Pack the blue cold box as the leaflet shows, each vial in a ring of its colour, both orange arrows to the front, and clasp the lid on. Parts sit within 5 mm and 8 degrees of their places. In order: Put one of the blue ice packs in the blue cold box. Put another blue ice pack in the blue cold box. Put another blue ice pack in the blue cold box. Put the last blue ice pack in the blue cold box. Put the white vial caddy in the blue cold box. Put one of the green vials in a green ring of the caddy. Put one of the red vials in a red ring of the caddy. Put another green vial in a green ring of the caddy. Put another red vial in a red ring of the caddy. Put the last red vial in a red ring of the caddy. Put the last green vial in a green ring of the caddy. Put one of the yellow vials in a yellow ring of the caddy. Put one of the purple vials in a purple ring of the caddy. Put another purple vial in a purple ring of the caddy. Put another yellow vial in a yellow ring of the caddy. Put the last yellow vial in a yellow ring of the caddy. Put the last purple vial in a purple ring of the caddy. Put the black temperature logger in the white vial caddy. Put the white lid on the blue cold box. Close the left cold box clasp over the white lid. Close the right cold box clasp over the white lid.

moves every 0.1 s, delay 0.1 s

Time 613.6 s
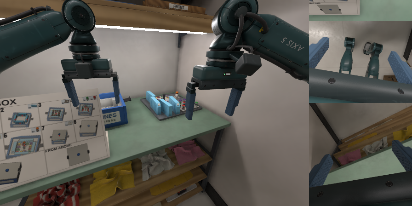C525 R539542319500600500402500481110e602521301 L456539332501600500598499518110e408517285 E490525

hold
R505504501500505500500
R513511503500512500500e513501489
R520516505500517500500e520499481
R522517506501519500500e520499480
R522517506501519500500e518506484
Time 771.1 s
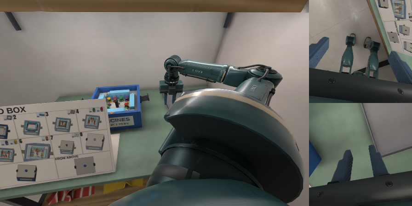C538 R523599374499600500600501506031e583545334 L394534263500600501551499586110e398512196 E441538

R556509499e524504464
R556508499e520503466
R555508499e516501469
R555509499499500499500e514502470
R555509499
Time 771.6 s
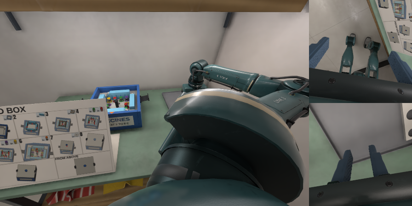C538 R555604374499600500600501507031e597547313 L394534263500600501551499586110e398512196 E441538

R555509499500499499500
R555509498e508502476
R554508498e506503480
R554508499e504503485
R547511499e502503491
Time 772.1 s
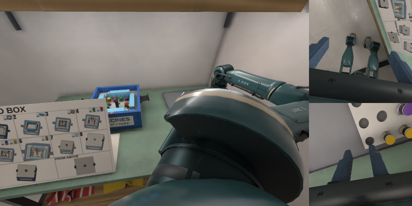C538 R580608374500600500600500508031e600547303 L394533263500600501551499586110e398512196 E441538

R535517499
R521522500
R509523500
R502518500
R500509500
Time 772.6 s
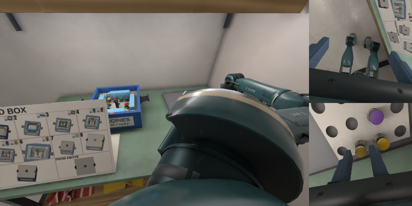C538 R593619373500600500600500508031e601550300 L394534263500600501551499586110e398512195 E441538

hold
hold
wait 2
R500499500
R501498500500500500481
hold
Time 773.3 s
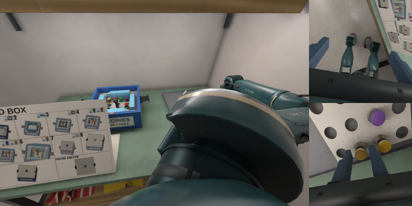C538 R593620373500600501600500508031e601551301 L394534263500600501551499586110e398512195 E441538

hold
hold
R500498500
R499487500e501497498
R498474500500500500492e501494500
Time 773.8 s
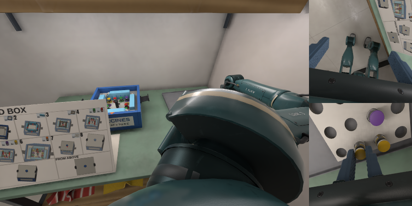C538 R593617373500600501600500508019e601550300 L394534263500600501551499586110e398512195 E441538

R492466500
R483465501
R468474502
R455483502e497497512
R447489502
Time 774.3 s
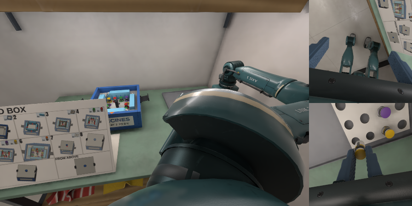C538 R584603374500600501600500508019e601545301 L394534263500600501551499586110e398512196 E441538

R445490503500499501500
R444491503
R444491502500500501500e490500527
R444491502e488502529
R444490502e485501532
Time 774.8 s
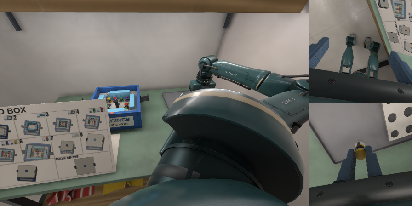C538 R555597375500600500600500508019e598543312 L394534263500600501551499586110e398512195 E441538

R444490502e482499534
R444490502e480498535
R444490502500499501500e475499536
R444491502e473499536
R444490502e468499536
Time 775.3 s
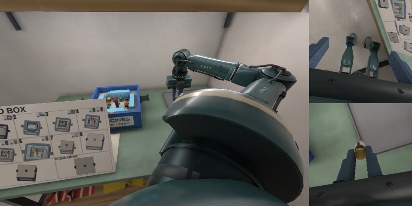C538 R526592375500600500600500509019e587543329 L394534263500600501551499586110e398512196 E441538

R444491502
R444490502
R444491502
R444490502
R444491501
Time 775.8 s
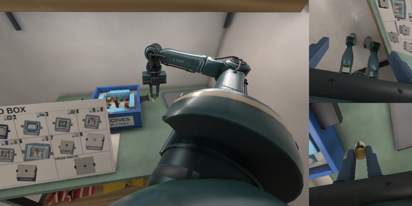C538 R494586377500600500600500509019e563542350 L394534263500600501551500586110e398512196 E441538

R444494501
R444496500500499501500
R444499498
R444500497e450496510 Le500500501
R444501495
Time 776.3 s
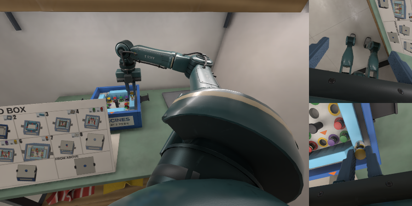C538 R468584376500600500599500510019e541542358 L394534263500600501551500586110e398512196 E441538

R445500494
R451503494
R459507495
R473519497
R485531498
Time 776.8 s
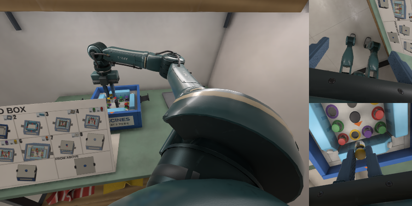C538 R443586374500600500599500510019e516541359 L394534263500600501551499586110e398512196 E441538

R494533499
R499528499
R500516500
hold
R500500500
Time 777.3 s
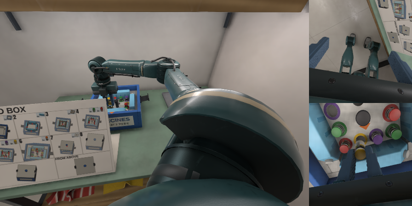C538 R440599373500600500600500510019e513546358 L394534263500600501551499586110e398512196 E441538

hold
R501501500
R501507500
R501514500
R500516500
R500515500
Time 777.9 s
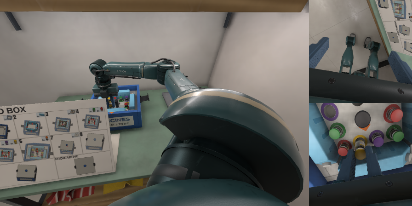C538 R441602373500600500600500510019e513547358 L394534263500600501551499586110e398512196 E441538

R500515499
R500515500
R500510500
hold
hold
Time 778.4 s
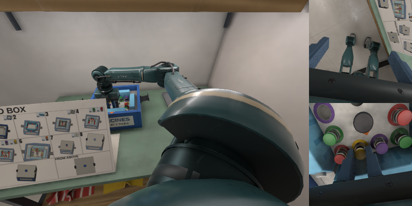C538 R440609373500600500600500510019e513549358 L394534263500600501551499586110e398512196 E441538

R500500500500500500514
R500500500500500500504
R500498500
R500487500
R500474500
R504466501
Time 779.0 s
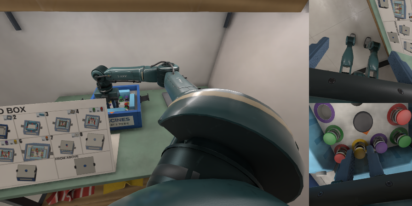C538 R441607373500600500599500510023e513549358 L394534263500600501551499586110e398512196 E441538

R511466502500500500508
R523476503e523488503
R535487505500499500500
R547496506
R552499506
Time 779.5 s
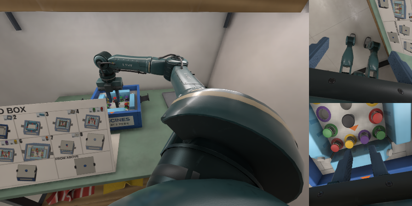C538 R450593374500600501599500511031e522543359 L394534263500600501551499586110e398512196 E441538

R555500506
R555499505
R555499504500499499500
R554500502
R555501501
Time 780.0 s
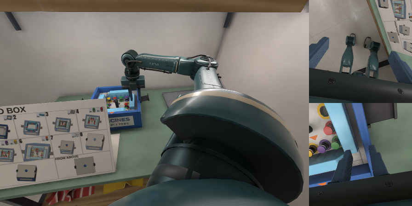C538 R478593377499600501599500511031e549543356 L394534263500600501551499586110e398512196 E441538

R555502500499499500500
R555503500
R554505500500499499500e541499473
R555507499e537500471
R555508499e536501468
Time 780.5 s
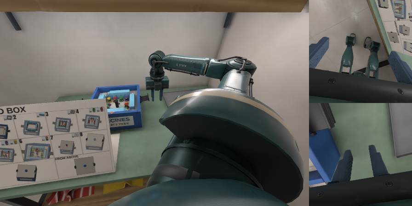C538 R506594377499600500599501513031e573541344 L394534263500600501551499586110e398512196 E441538

R555509499
R554509499499499500500
R554508499499499499500
R555508499500499499500
R555508499e520500467
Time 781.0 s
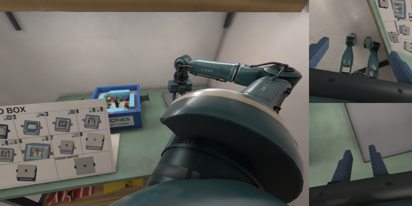C538 R534599377499600500599501514031e589541327 L394534263500600501551499586110e398512196 E441538

R555508499e517502469
R554508499500499499500e513502473
R555508499e511501475
R555508499
R554508499499500500500
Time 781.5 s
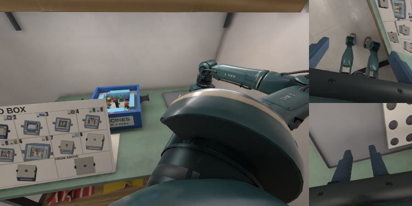C538 R563604376500600500599500516031e598541311 L394534263500600501551499586110e398512196 E441538

R554508498499499500500e505502485
R554508498e504503487
R553508498e503504491
R551508499500500499500e502504494
R540513499e500508499
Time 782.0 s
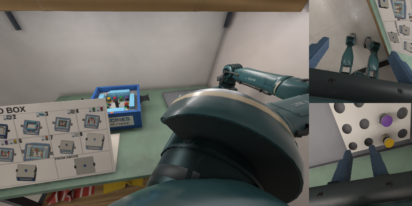C538 R591608376499600500599501516031e601542303 L394533263500600501551499586110e398512196 E441538

R528520499500499499500
R514523500
R505521501
R500513500
hold
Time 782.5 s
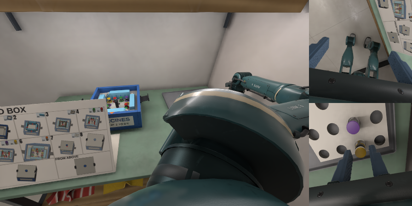C538 R604619376500600500598500517031e600546304 L394534263500600501551499586110e398512196 E441538

hold
hold
R500500500500500500481
hold
hold
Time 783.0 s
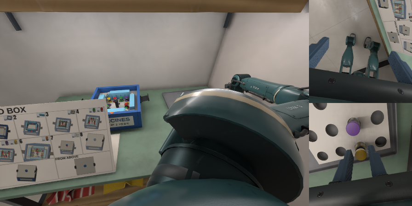C538 R604620376500600500598500517023e600547304 L394534263500600501551499586110e398512196 E441538

hold
hold
R500500500500500500492
R500493501
R500481501
R496470500e502489497
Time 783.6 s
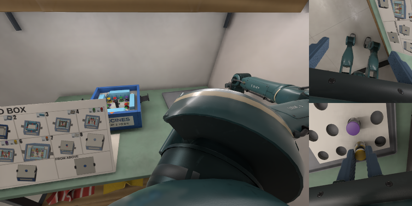C538 R604618376500600500598500517019e600546304 L394534263500600501551499586110e398512195 E441538

R490465501500499500500e501489497
R479468503500495500500
R465477506500489500500
R454486507499486500500
R448489508499485501500e495496515
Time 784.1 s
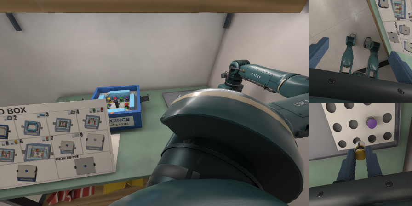C538 R593603377500600500596500528019e600540303 L394534263500600501551499586110e398512196 E441538

R446491508500485501500e494499518
R446491508500485501500e493501520
R446490508500485500500e491499523
R446491507500484500500e489498525
R446491507500485500500e487499527
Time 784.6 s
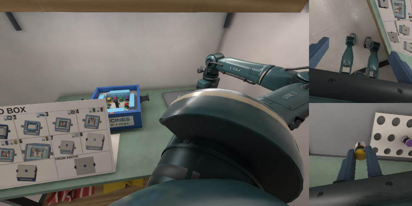C538 R565597381500600500585500553019e597539313 L394534263500600501551499586110e398512196 E441538

R446490507499485501500e484501530
R446490508499485501500e481502532
R446491507500485501500e478503533
R445491507500485500500e476502532
R446490507500485500500e474504532
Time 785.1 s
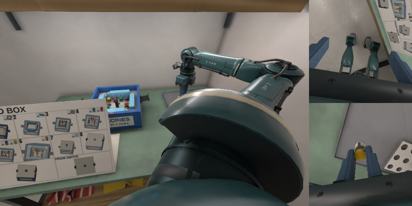C538 R534591385500600500565500576019e585539332 L394534263500600501551499586110e398512196 E441538

R446491507500485501500
R446490508500485501500
R446491507500485500500
R446491507500485500500
R446492507500485500500
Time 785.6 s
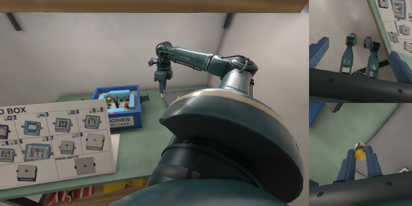C538 R509587388500600500544500590019e571541345 L394534263500600501551499586110e398512195 E441538

R446494507500485501500
R446497506500485501500
R446499507500485500500
R446500507500485500500
R445501507500485500500
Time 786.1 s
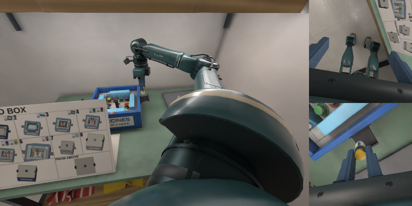C538 R481584392500600499518501598019e547543357 L394534263500600501551499586110e398512195 E441538

R449503506501485501500
R454505506501486501500
R466513505501489500500
R479526503
R491533501
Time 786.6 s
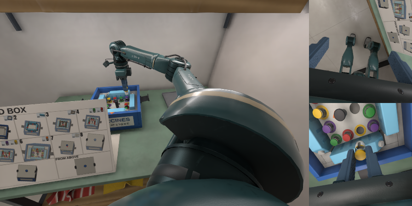C538 R458588395500600500495500600019e523545359 L394534263500600501551499586110e398512196 E441538

R498531501500500501500
R500522500
hold
hold
hold
